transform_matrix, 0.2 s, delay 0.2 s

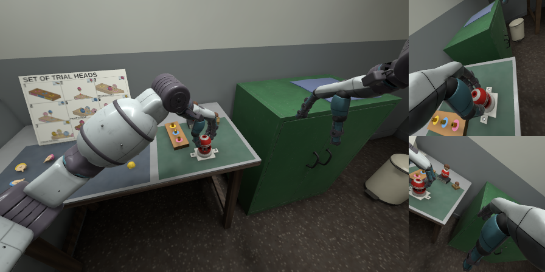R 593 -441 199, 0 0 -100, 100 0 0, 119, tips 21 -14 152, 30 130 154, 6 130 155. L 738 -109 81, 0 0 -100, -63 78 0, 45, tips 21 -25 153, 34 -92 155, 9 -90 154. Base. Camera 260 -17 473, 78 -15 -61, -19 -98 0
right matrix: 0.001 1.000 0.000 0.593 1.000 -0.001 0.000 -0.441 0.000 0.000 -1.000 0.199; gripper: 0.119; thumb: 0.021 -0.014 0.152; index: 0.030 0.130 0.154; middle: 0.006 0.130 0.155
left matrix: -0.775 -0.632 0.005 0.738 -0.632 0.775 0.003 -0.109 -0.006 -0.001 -1.000 0.081; gripper: 0.045; thumb: 0.021 -0.025 0.153; index: 0.034 -0.092 0.155; middle: 0.009 -0.090 0.154
base: 0.000 0.000 0.000

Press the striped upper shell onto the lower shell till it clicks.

left matrix: -0.775 -0.632 0.001 0.740 -0.632 0.775 -0.004 -0.110 0.002 -0.004 -1.000 0.075; gripper: 0.030; thumb: 0.024 -0.060 0.143; index: 0.032 -0.072 0.150; middle: 0.008 -0.073 0.149
